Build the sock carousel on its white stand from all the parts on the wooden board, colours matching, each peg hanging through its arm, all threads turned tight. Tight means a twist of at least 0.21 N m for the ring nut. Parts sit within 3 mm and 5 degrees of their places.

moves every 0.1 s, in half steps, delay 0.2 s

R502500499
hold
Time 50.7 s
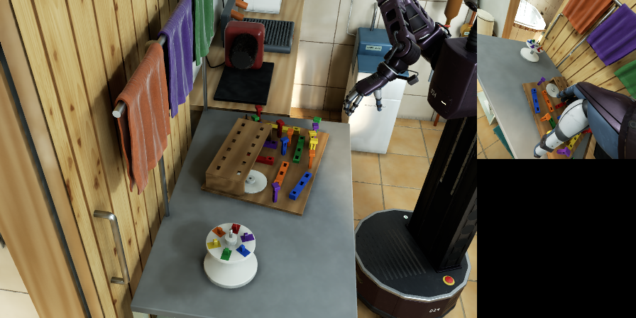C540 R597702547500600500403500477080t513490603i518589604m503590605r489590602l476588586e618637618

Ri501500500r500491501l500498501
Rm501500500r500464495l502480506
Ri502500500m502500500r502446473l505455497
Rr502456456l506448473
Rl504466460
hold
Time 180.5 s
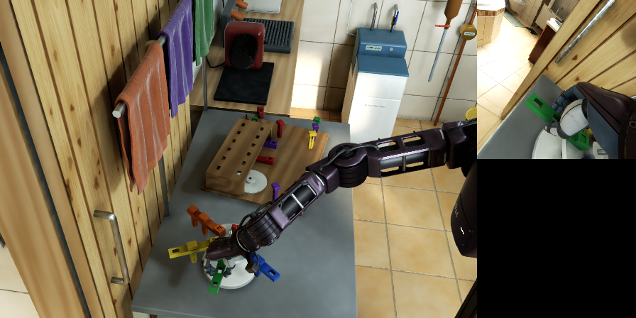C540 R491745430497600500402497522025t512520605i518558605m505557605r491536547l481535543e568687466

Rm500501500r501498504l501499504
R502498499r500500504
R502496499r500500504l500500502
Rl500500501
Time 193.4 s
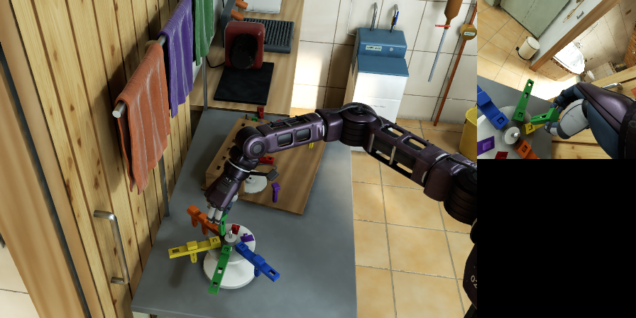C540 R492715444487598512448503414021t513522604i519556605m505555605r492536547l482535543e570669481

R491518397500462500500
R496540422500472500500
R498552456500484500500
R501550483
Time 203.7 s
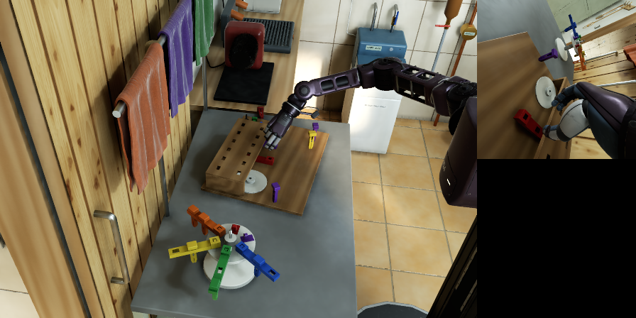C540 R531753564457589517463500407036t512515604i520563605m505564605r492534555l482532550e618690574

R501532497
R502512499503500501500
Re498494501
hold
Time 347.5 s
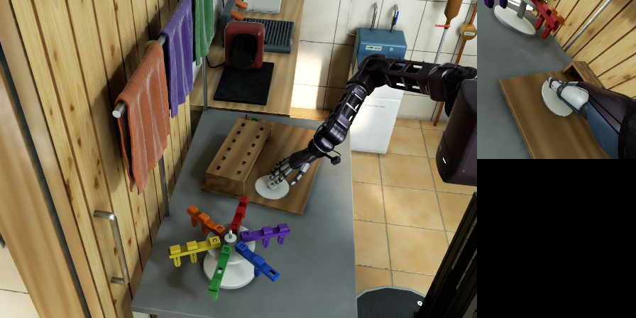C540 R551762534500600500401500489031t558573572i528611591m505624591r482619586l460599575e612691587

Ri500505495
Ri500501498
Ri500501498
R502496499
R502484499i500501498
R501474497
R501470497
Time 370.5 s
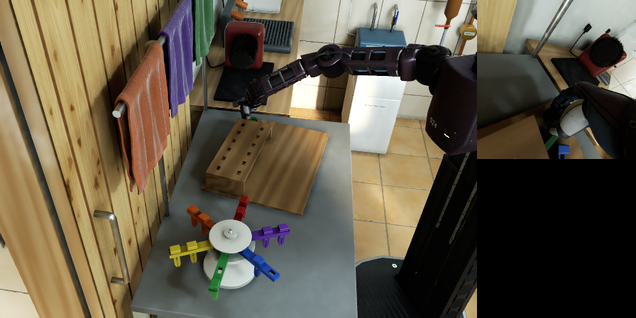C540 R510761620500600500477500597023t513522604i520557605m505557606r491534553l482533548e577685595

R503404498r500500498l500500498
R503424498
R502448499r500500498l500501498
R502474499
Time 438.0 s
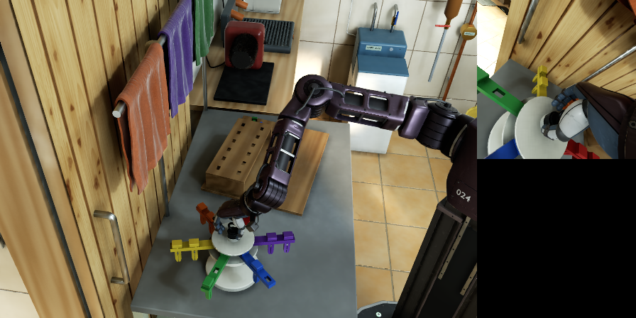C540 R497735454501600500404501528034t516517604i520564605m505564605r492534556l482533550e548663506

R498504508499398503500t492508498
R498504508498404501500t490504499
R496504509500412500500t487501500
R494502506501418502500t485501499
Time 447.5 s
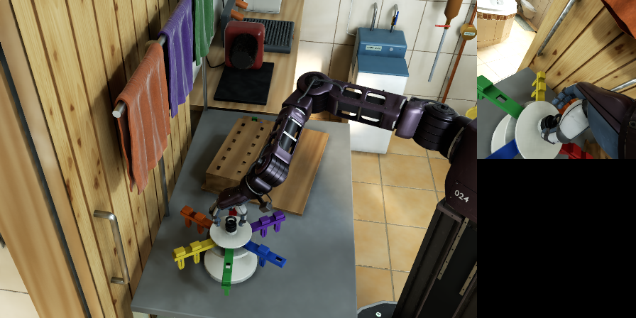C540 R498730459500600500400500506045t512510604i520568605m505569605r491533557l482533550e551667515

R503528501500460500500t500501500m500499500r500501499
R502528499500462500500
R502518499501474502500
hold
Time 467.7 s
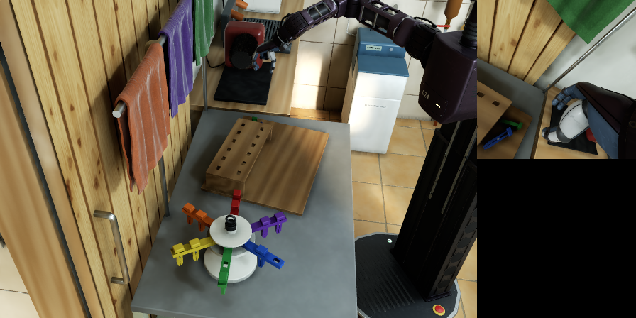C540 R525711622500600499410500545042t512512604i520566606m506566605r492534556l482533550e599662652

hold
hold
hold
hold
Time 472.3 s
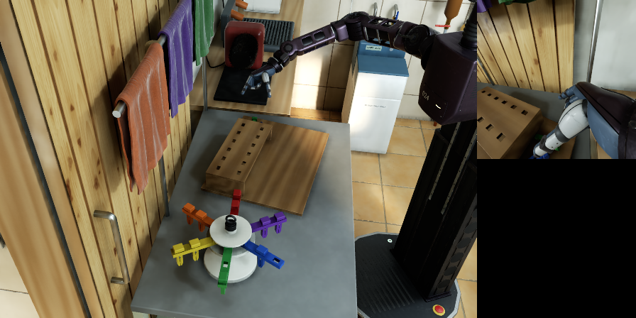C540 R519738624488571430402500517060t513490603i513589604m505536563r492534556l482533550e610686657

R501576497t500512500i500487500
R501588497500502500500t500513500i500487500
R503582498t500507500i500487500
R503568498t500506500i500494500
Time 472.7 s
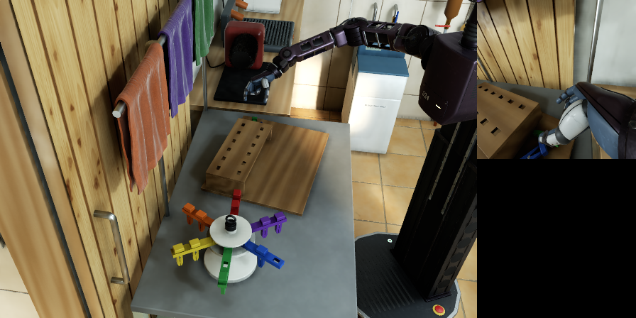C540 R518749624488570430401500517036t513506604i513573605m505536563r492534556l482533550e608695652

R502538499i500495500
R501514497
Rt500503500i500498500
Rt500506499i500494499m500500499r500500499l500500499
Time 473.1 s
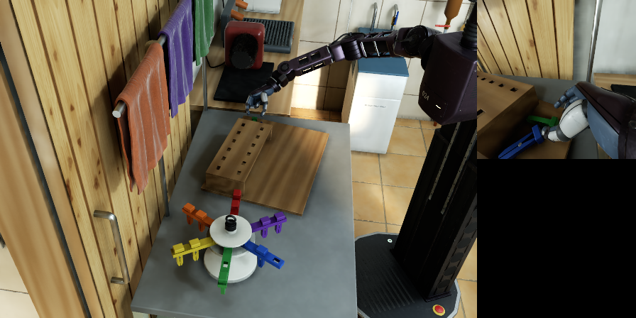C540 R519760624487570430402500518024t513513605i513564605m505536562r492534556l482533550e608703648

Rt500502500i500499500m501500500r500500499
Rt500506499i501493499m500500499
Rt500499501i500502501m500500501r500500501l501500500
Rr500500501
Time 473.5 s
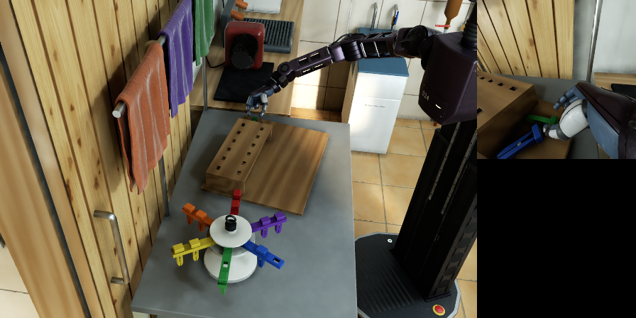C540 R519761624487570430402500518017t513518604i513560605m505536562r492534555l482533550e608703648

R500496500
Rt500499500
hold
hold
R502512496
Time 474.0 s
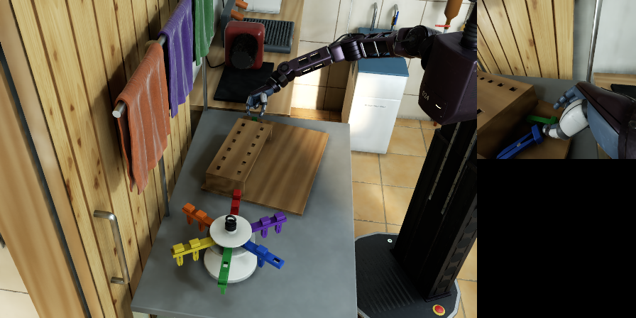C540 R518760624487571430402500518019t513517605i513562606m505536563r492534556l482533550e607702648

R502526496503500501500
R503532498
R502524499t500506500i500494500
R503516498
R501508497500500500500t500506500i500493500
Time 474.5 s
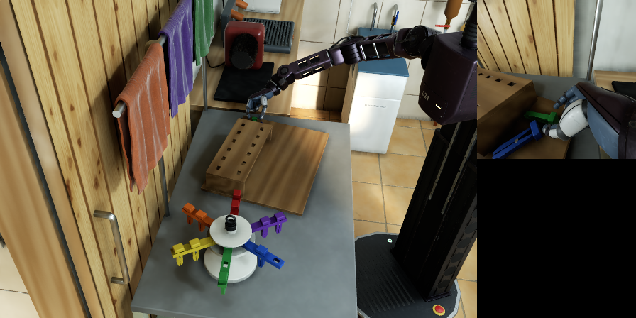C540 R519765624487571431402500518019t513517605i513562606m505536563r492534556l482533550e607706646

R501504497t500505500i500493500
Rt500505500i500494500
Ri500493500
Rt500505498i501493498m500500499r500500499
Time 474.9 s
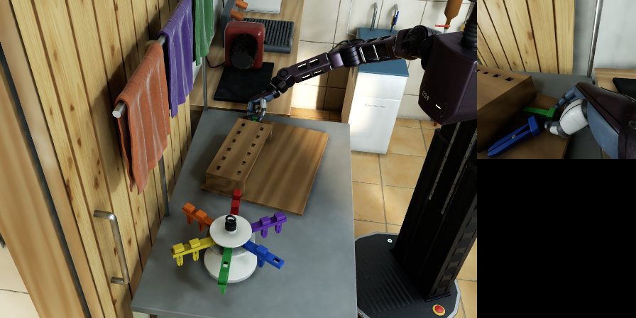C540 R519767624487571431402500518009t513523605i513555606m505536563r492534556l482533550e607707645

Rt501511496i502488495m500500498r500500498l500500498
Rt501516494i503484493m500500497r500500497
hold
R502486499t501516495i502486495m500500497r500500498l501500498
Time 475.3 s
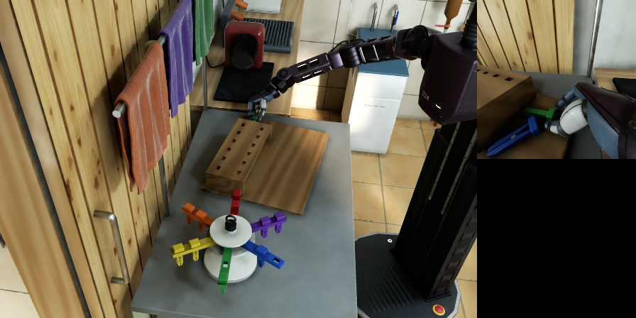C540 R519767624487571431402500518008t513524605i513552606m505536562r492534555l482533549e606707645

R502466499m500500497r500500498
R502442499r500500498l501500498
R502420499m500500497r500500498l500500498
R502404499e508426542
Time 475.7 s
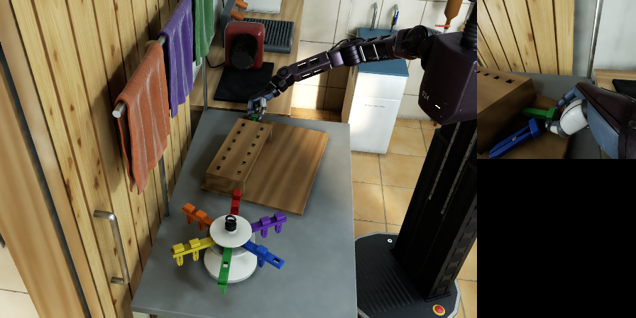C540 R518764624487571431402500518007t513524604i513552605m505536558r492533552l483533547e607706646

R503394498m500500497r500500498l500500498e509422540
R503396498e509426532
R501406497498498501500e509440522
R501424497m500501498r500501499l500501499
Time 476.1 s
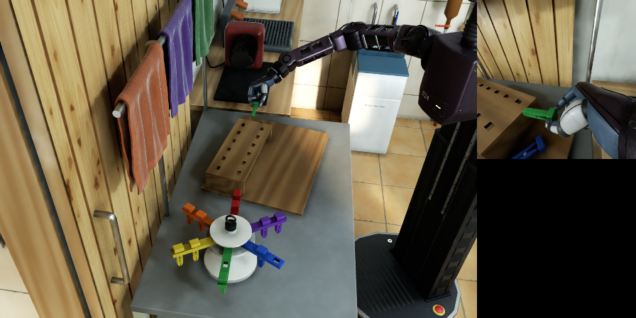C540 R519745624487571431402500518007t513524604i513552605m505537555r492533550l482533544e610688656

R501440497
R501458497
hold
R501494497r499501499l500501500
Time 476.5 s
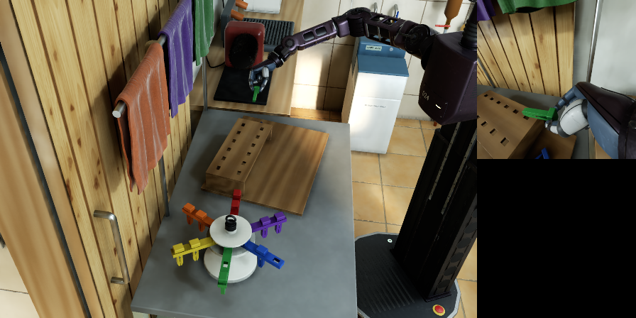C540 R519732624487571431402500518007t513524604i513552605m505537553r492534548l482534543e611682658

hold
hold
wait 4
B501503499
B503510496
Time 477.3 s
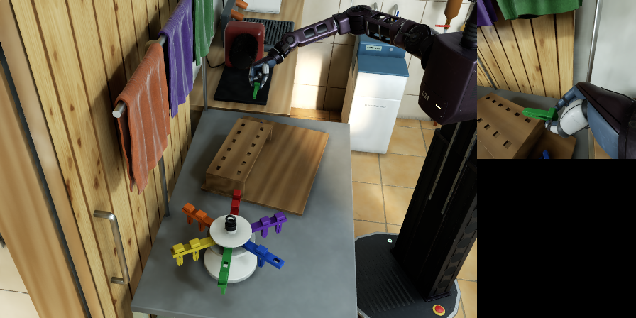C540 R519729624487571430402500517007t513524604i513552605m505537553r491535548l482535543e611681658

B507520492
B511531488
B515542485
B518550482
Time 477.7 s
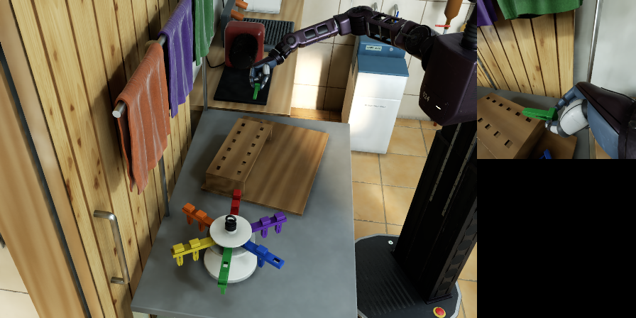C540 R519730623487570430402500518007t513524604i513552605m505537553r491535548l482535543e612681655

B521557479
B523562476
B525566475
B525567475
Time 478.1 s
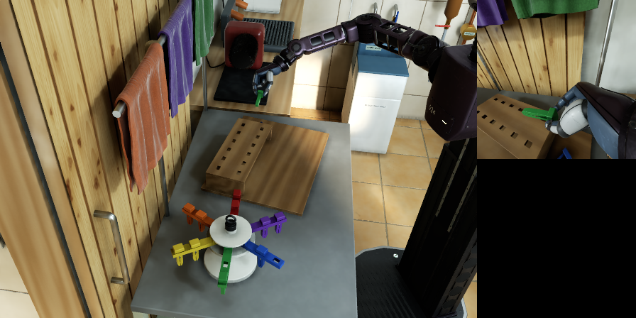C540 R522729609483571431403499523007t513524604i513552605m505537553r491535548l482535543e616680638

B525566475
B523563476
B522559478
B519553480
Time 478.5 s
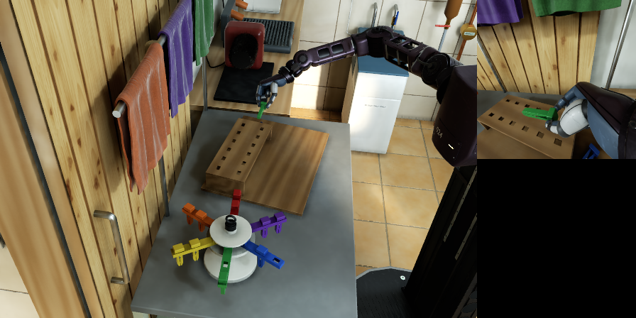C540 R524729588478571433405500531007t513524604i513552605m505537553r491535548l482535543e621681607

B517545483
B513536486
B509526490
B505514494
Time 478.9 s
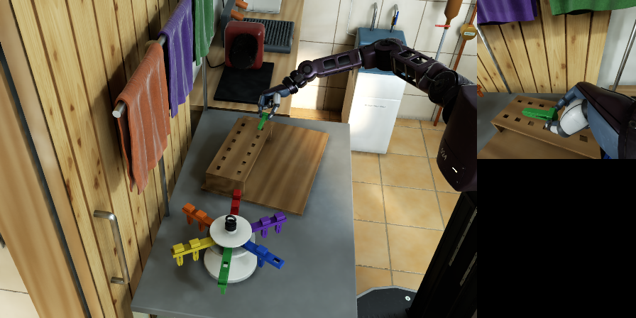C540 R525729574474571434407500536007t513524604i513552605m505537553r491535548l482535543e622681589

B502507497
B501508497
B502518494
B504531489
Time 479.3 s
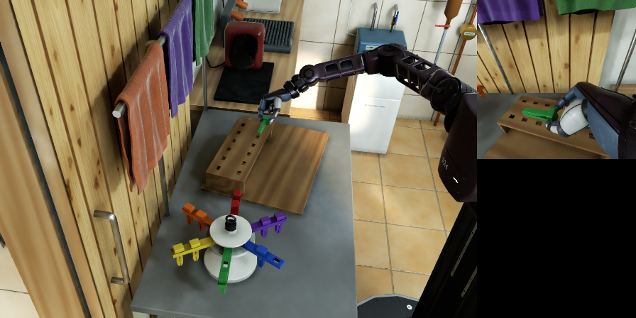C540 R525729571473571435407500538007t513524604i513552605m505537553r491535548l482535543e622681585

B505543484
B506552481
B508558478
B509564476
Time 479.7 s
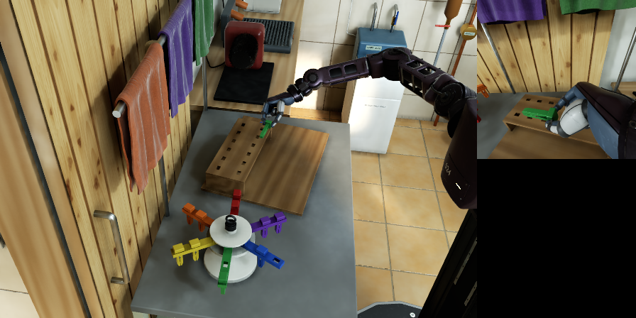C540 R528729562471571436409500541007t513524604i513552605m505537553r491535548l482535543e627680571

B509568475
B509571474
B510571473
B509569474
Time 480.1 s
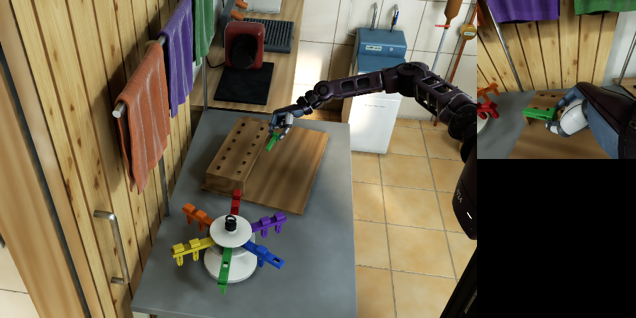C540 R533729545467571438412500547007t513524604i513552605m505537553r491535548l482535543e632681545

B508565476
B508560478
B507552480
B506543484
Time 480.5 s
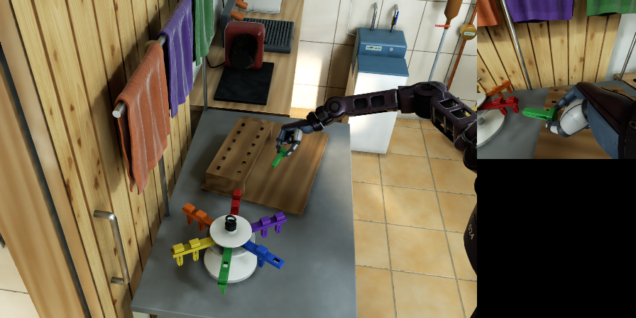C540 R537729526462571440415500553007t513524604i513552605m505537553r491535548l482535543e636681520

B504534488
B503523492
B501512495
hold
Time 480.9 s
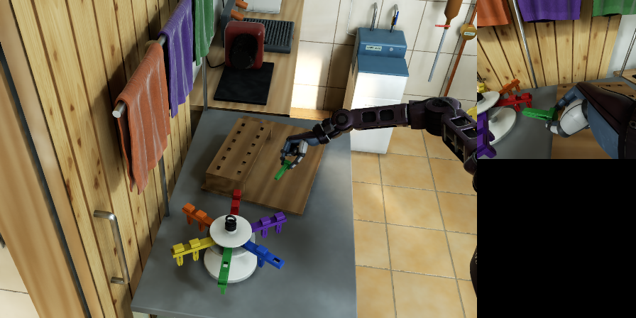C540 R539729515460571442418500557007t513524604i513552605m505537553r491535548l482535543e637681508

hold
hold
hold
hold
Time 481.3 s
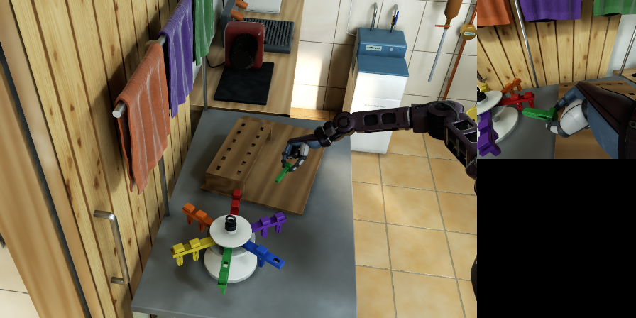C540 R539730514459571442418500557007t513524604i513552605m505537553r491535548l482535543e637681506

hold
hold
hold
hold
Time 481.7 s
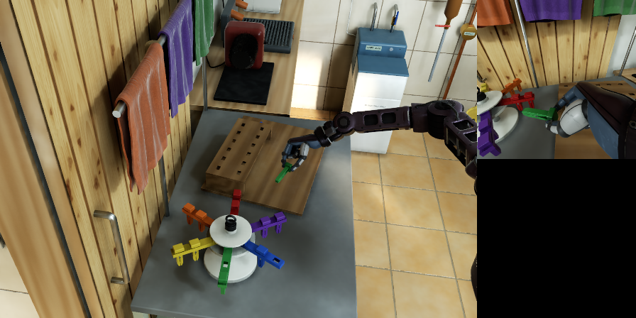C540 R539729513459571442418500557007t513524604i513552605m505537553r491535548l482535543e638681506

hold
R487494473510496494500
R472490449522492486500
R457486421532486480500
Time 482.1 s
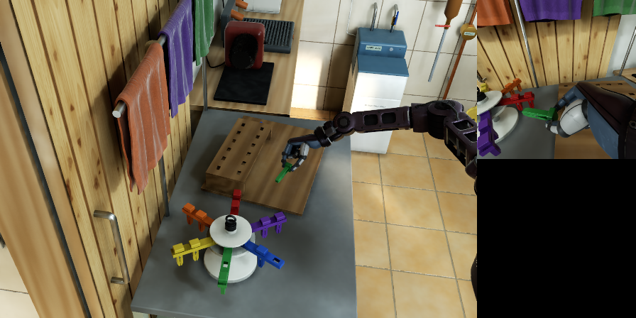C540 R539729513460571442418500557007t513524604i513552605m505537553r491535548l482535543e638681506

R448484407541484474500
R441482395547484473500t502516495r500501499l500501499
R436480391554484473500
R434480385557482474500e383522461
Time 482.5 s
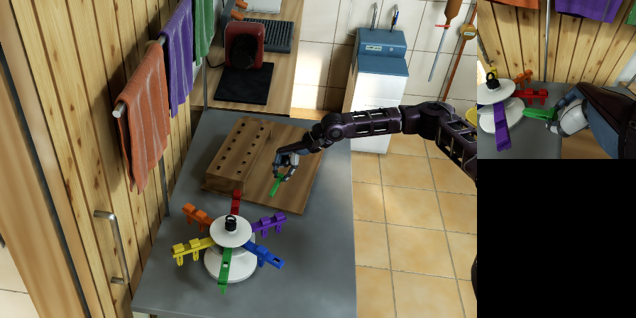C540 R531727498476587457413500549007t513524604i513552605m505537553r491535548l482535543e631681505

R435480383558480475500e374506450
R436482380559480477500e367490435
R438484380558480480500e365472422
R438484380559480481500e367454407
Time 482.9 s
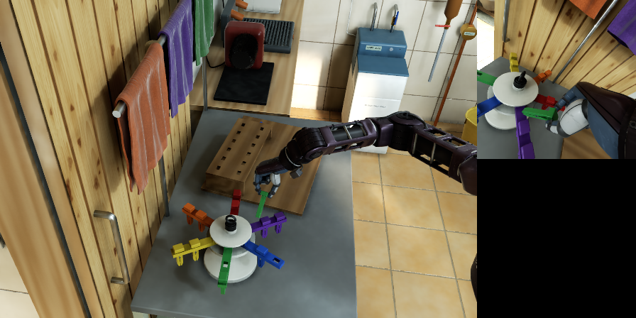C540 R519724477496599490407500537007t513524604i513552605m505537553r491536547l482536542e609685498

R440486379558480482500e374430391
R440486379560480486500e381408369
R441486381561480488500
R448492391557482490500e418438337
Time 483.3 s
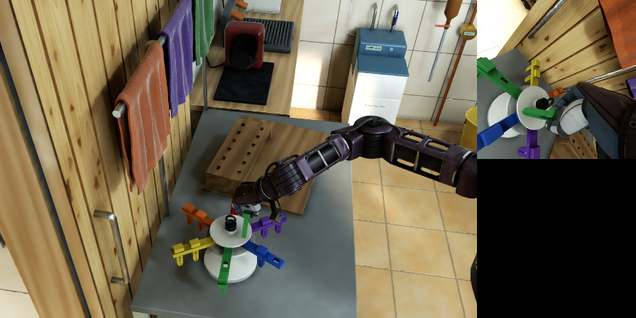C540 R505721453509593535403500523007t513524604i513552605m505537553r491536547l482536542e577672474

R455506403550484492500e443466342
R470522434533488496500e465490382
R487538465516494499500e486508433
R499534491
